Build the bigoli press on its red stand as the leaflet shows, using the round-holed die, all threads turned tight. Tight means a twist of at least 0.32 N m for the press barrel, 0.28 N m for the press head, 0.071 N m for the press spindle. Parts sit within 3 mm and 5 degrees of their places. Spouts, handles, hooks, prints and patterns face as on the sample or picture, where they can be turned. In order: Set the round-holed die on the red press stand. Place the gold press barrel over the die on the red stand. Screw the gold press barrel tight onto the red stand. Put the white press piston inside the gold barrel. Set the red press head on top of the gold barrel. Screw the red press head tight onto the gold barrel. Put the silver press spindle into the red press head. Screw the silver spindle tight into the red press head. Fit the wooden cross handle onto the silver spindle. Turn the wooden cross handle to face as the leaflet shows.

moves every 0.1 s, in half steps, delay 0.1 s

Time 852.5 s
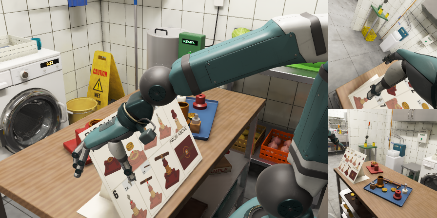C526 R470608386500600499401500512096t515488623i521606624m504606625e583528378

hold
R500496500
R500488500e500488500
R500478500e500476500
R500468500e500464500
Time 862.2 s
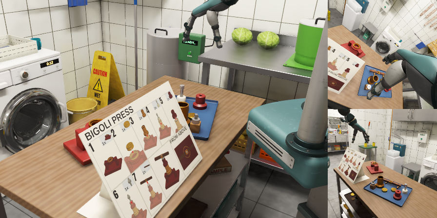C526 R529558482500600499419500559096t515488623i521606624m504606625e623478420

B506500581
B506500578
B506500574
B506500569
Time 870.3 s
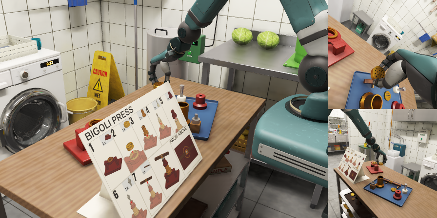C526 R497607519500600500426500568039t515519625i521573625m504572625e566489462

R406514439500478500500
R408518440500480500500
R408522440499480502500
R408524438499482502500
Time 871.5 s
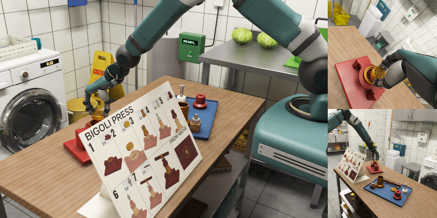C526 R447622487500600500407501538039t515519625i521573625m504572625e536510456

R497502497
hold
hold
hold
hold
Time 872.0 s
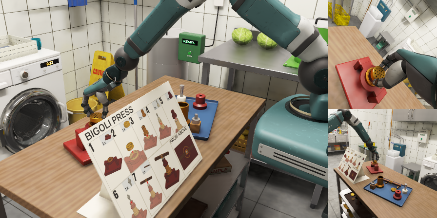C526 R446623486500600500407500537039t515519625i521573625m504572625e535511455

hold
R503506499
R503516497
R503520497
R503518499
R502510501
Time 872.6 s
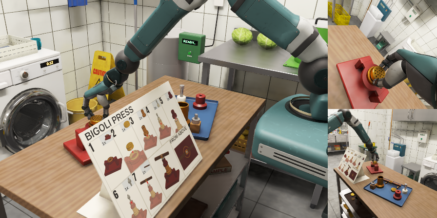C526 R447626486500600500407500537039t515519625i521573625m504572625e534512456

R500502500
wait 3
Rt500511498i500493499m500497499
R500496500t500501500i500499500m500499500
R500480500t500498500i500502500m500502500
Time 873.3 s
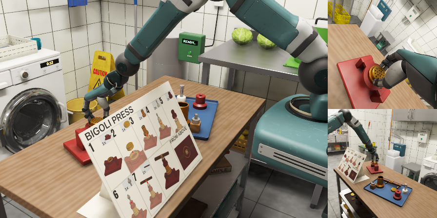C526 R447627486500600500407500537039t515519625i521573625m504572625e534513456

R504466501t500496500i500504500m500504500
R518466509500502500500t500490500i500511500m500511500
R535476520501504498500i500509500m500511500
R558478533500508500500t500494500i500506500
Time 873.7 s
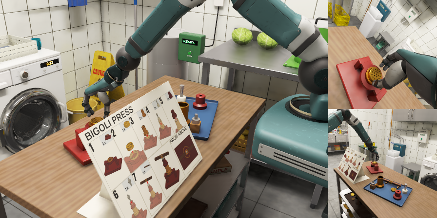C526 R448622486500600500407500537049t515514625i521579625m504577625e536510455

R577478543500512500500
R588476550500516500500t501500500
R591476553498516499500
R593478554501518498500
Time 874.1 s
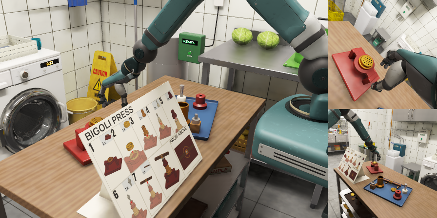C526 R463617494499600500411500545061t515508625i521584625m504585625e545502457

R593480554501518498500
R595482554500518500500
R594486556500520500500
R596490557499520497500
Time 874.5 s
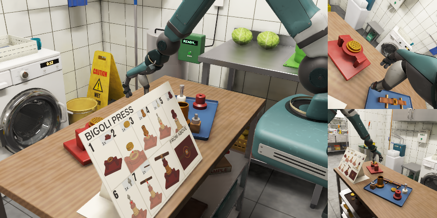C526 R482613505499600500417499556061t515509625i521584625m504585625e556494459

R596494557499522497500
R596500555500522500500
R596506555500522500500
R595518554501522498500
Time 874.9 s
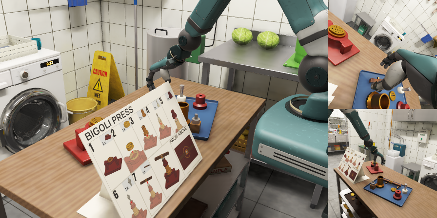C526 R502612516499600500427500569061t515509625i521584625m504585625e565490462

R587532552501520498500
R569546542500518500500
R551554529500512500500
R530548516501506498500
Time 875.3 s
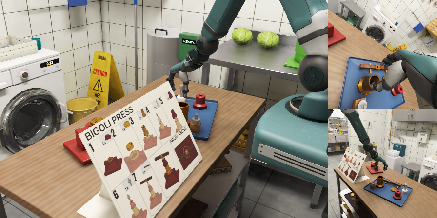C526 R519618526499600500438500579061t515509625i521584625m504585625e569491468

R513536510
R505518504
hold
hold
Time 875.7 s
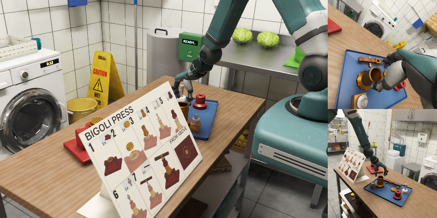C526 R522626528500600500441500580061t515509625i521584625m504585625e567495474

hold
hold
R499514502
R497530501
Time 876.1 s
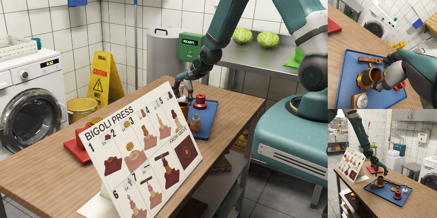C526 R523626528500600500441500580061t515509625i521584625m504585625e567495473

R497542501
R500542500t500504500i500495500m500495500
R500534500
R500524500t500504500i500495500m500495500
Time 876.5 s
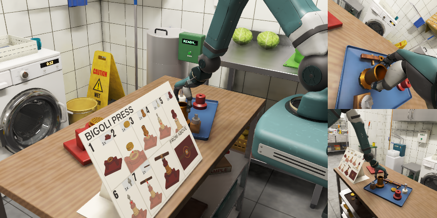C526 R522634528500600500441500580057t515510625i521582625m504582625e564500478

R500514500t500504500i500495500m500495500
Rt500504500i500495500m500495500
Rt500504500i500501500m500495500
Rt500500499i500499500m501500500
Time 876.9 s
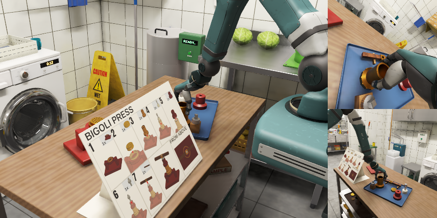C526 R522637528500600500441500580049t515513625i521578626m504577625e563503480

Rt501516498i499489499m501496499
Rt502532492i499478495m501490497
Rt503542487i499472492m500486496
Rm500486496
R500496500t504543485i499471491m500484495
R500478500
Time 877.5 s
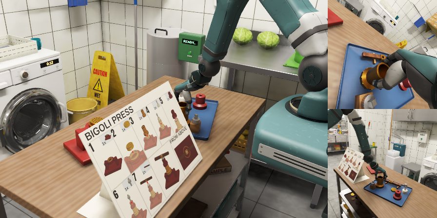C526 R522637528500600500441500580045t515516624i521576625m504576625e563503480

R498456499
R491430496
R482410491500496500500
R463408479500490500500
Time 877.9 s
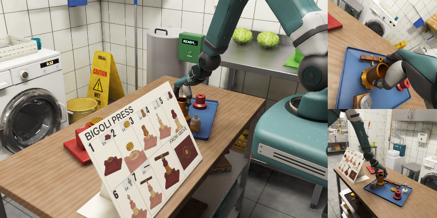C526 R522629528500600500440500580045t515516624i522576625m503576625e565498475

R442416467500484500500
R424432457500482500500
R415444454500480500500
R410458450500478500500
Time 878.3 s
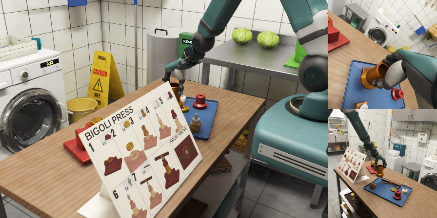C526 R511613522500600500433500574045t515516624i522576625m503576625e569489464

R406464448500478500500
R405472446499480502500
R403476445499480502500
R404482443499480502500
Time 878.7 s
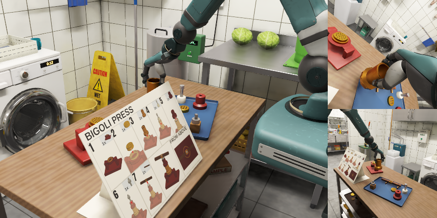C526 R492606512501600500422501563045t515516624i522576625m503576625e564489458

R404484443500480500500
R404488443500480500500
R403492445501482503500
R405494446501484503500
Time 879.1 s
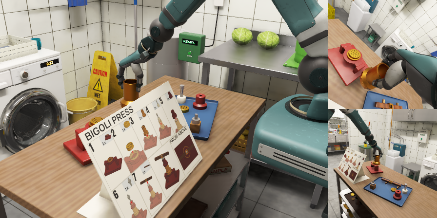C526 R472603500501600500414501550045t515516624i522576625m503576625e556493456

R408496444499484502500
R418500451500486500500
R434502461500488500500
R456504474
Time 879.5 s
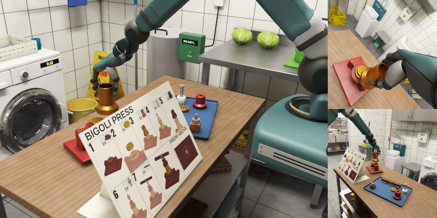C526 R453604490501600500408501540045t515516624i522576625m503576625e546499453

R476506484499496502500
R491502490
R497496497
hold
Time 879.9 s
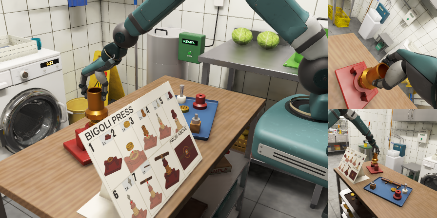C526 R446606486501600500407501536045t515516624i522576625m503576625e542503453

hold
hold
hold
hold
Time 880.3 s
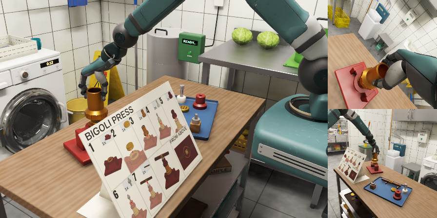C526 R446606486501600500407501536045t515516624i522576625m503576625e542503453

hold
hold
R503494499
hold
hold
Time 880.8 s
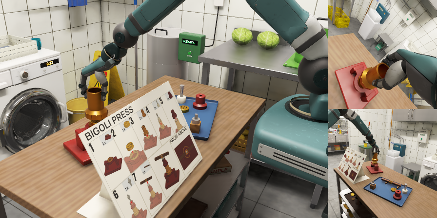C526 R446606486501600500407501536045t515516624i522576625m503576625e542502453

hold
R503508499
R504520495
R504526495
R503522499
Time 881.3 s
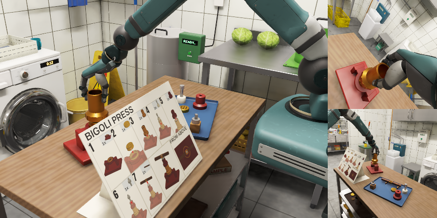C526 R447608485501600500407501536045t515516624i522576625m503576625e541503453

R502522501
R502520501
R502512501
hold
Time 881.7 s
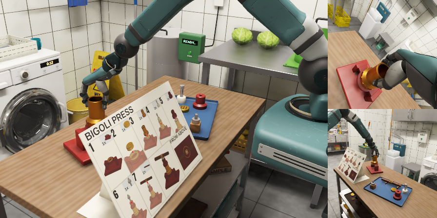C526 R447614485500600500407501536045t515516624i522576625m503576625e539506453

hold
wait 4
R503500499t502522495i499484497m501492498
R501498498503496499500t499500500i500499500m500499500
R500492496514478492500t500498500i500502500m500502500
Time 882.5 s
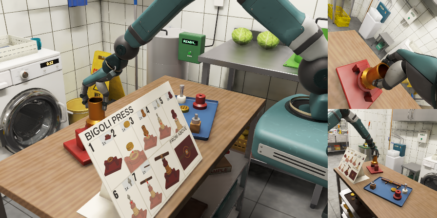C526 R447614485500600500407500536046t515516624i522577625m503576625e539506454

R499488491524456482500t500496500i500504500m500504500
R497486490532434468500t500490499i500510500m500510500
R497490490534418457500t500481499i499519499m501521499
R495496491529412449500t500487500i499514500m501515500
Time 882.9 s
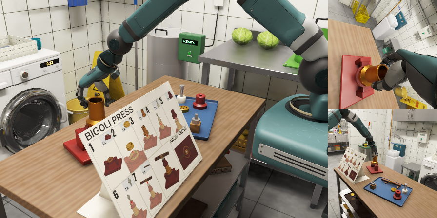C526 R447612485513597521401513501061t515508624i522585626m503584625e538507453

R497500492521410446500t500494500i499505500m501506500
R500502496515408446500t500501500
R501504496509404450500
R503506497504402457500m500499500
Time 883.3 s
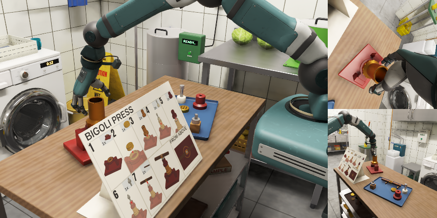C526 R447611484524584549432550447080t515499624i521594626m504595625e530517452

R507508498501398464500
R511508500501396477500
R513510501500394489500
R512508503500392496500
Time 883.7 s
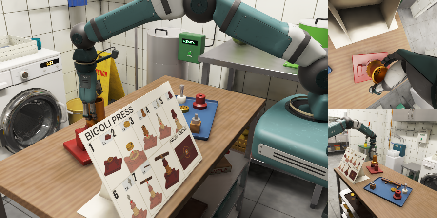C526 R447613485500580561497561420079t515500624i521594626m504594625e525526452

R510510506501392498500
R510510508501396498500
R508510507501404498500
R506508507500424500500
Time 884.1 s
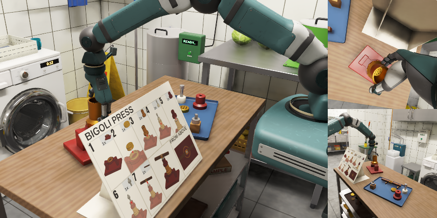C526 R448615485459580544554560442079t515500624i521594626m504594625e528520452

R502506505500448500500
R501502503500472500500
hold
hold
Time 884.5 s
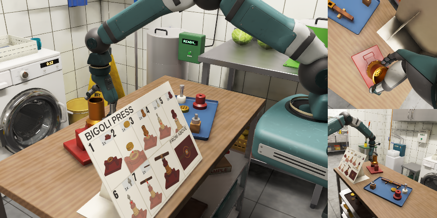C526 R448616485447580528570560462079t515500624i521594626m504594625e529518453

hold
Rt500507500i500496500m500495500
R498502499500506500500
R496502499500530500500t500501500i500496500m500495500
R498502495500558500500i500496500m500495500
